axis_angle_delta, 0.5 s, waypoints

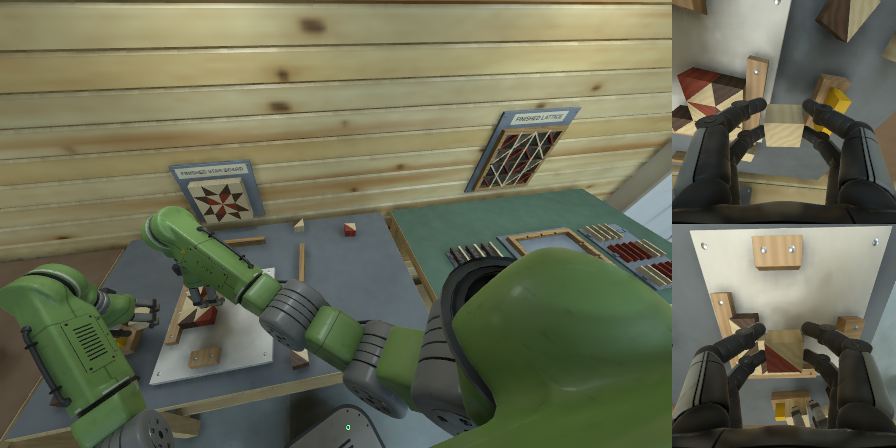R 550 91 135, 0 0 -100, -94 34 1, 39, tips 18 -28 146, 18 27 147, -18 28 147, -18 -28 147. L 575 286 115, 21 -2 -98, 13 99 0, 39, tips 18 27 146, 18 -27 146, -18 -28 146, -18 28 146. Base. Camera 105 -39 715, 62 -36 -70, -50 -86 0

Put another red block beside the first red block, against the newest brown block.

right position: -0.4 -0.9 -4.6; gripper: 3.9; thumb: 0.0 0.0 0.0; index: 0.0 0.0 0.0; middle: 0.0 -2.1 -0.7; ring: 0.0 2.0 -0.6
left position: 0.0 0.0 0.0; gripper: 3.9; thumb: 0.0 0.0 0.0; index: 0.0 0.0 0.0; middle: 0.0 2.0 -0.6; ring: 0.0 -1.9 -0.7
base: 0.0 0.0 0.0
